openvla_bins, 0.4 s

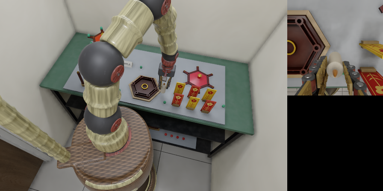R 128 -63 1124, -1 54 84, 98 18 -10, 30. Base. Camera 1039, 2 -54 -84

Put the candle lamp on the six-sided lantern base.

62 101 140 128 128 128 0 128 128 128
